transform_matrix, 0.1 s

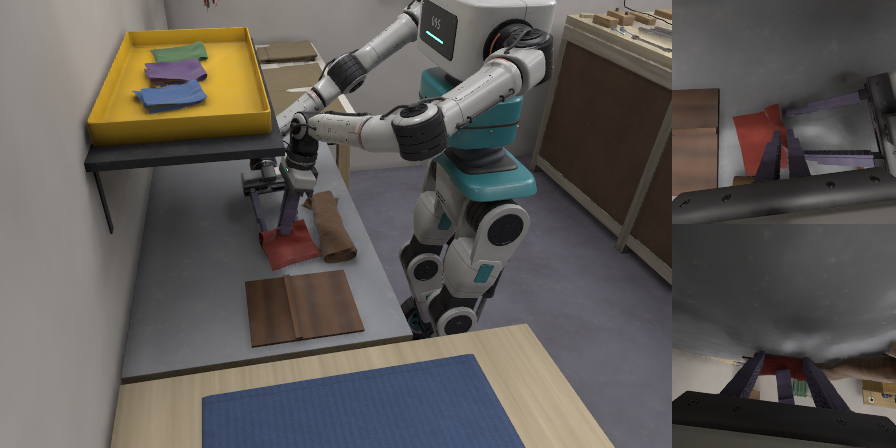R 541 111 19, -9 87 -48, -99 -10 0, 70. L 536 137 42, 25 2 -97, 9 -100 0, 12. Base. Camera 657 1172 756, -19 -80 -56, -97 22 1
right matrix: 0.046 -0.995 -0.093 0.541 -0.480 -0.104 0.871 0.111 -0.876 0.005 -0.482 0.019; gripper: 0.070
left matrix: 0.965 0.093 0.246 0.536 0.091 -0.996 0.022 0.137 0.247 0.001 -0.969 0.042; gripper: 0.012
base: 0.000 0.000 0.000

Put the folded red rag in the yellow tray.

right matrix: 0.045 -0.995 -0.093 0.541 -0.480 -0.104 0.871 0.111 -0.876 0.006 -0.482 0.019
left matrix: 0.964 0.102 0.246 0.536 0.099 -0.995 0.024 0.140 0.247 0.001 -0.969 0.040; gripper: 0.030
